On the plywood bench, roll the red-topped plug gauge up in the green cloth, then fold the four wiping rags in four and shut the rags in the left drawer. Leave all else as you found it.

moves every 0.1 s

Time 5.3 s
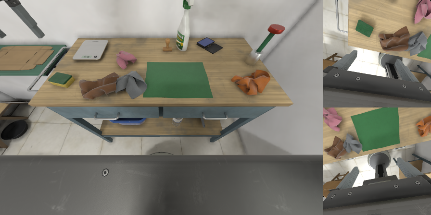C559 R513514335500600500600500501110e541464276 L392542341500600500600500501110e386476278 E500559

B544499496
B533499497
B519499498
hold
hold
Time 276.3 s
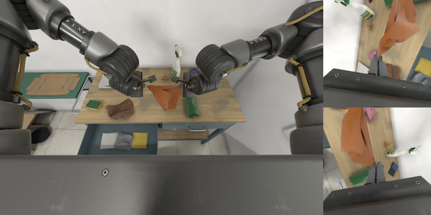C559 R526610353478575563499436577002e593533329 L475608352513576564501565424002e425514327 E500559

hold
hold
hold
hold
hold
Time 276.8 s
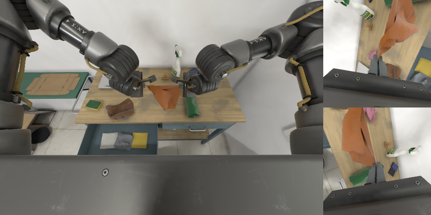C559 R526610353478575563499436577002e593533329 L475608352513576564501565424002e425514327 E500559

hold
hold
hold
hold
hold
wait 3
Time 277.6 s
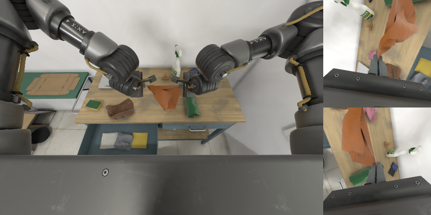C559 R526610353478575563499436577002e593533329 L475608352513576564501565424002e425514327 E500559

R500498500 L499501500499500498500
R499497500e499490499 L499503500499500496500
R498495501e495486499 L499505500499500494500
R497493501e496482498 L500507499499500491500
R496490501e495482498 L500510498498501488500
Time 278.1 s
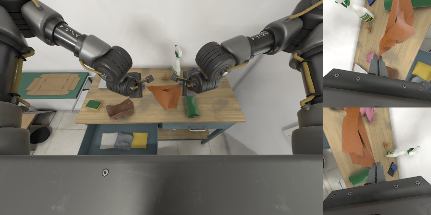C559 R525607353478575563499436577002e591529329 L475611352520575563507563423002e418518327 E500559

R495488501e494480497 L501511498497501485500
R493486502e492478497 L501513498497501482500
R491485503e491480497 L502513499497501480500
R491484503e492482497 L502513498497502479500
R490484503 L502512499497502478500
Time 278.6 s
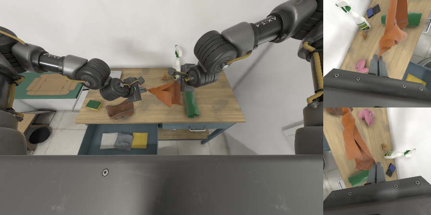C559 R521600354479575563499436577002e588519327 L476618351544569558524553419002e389541321 E500559

R490483503 L503511498497501478500
R489483503 L505510498498501479500
R488483503 L507510498498501479500
R486483504 L509509498497501478500
R485483504 L510508499497501478500
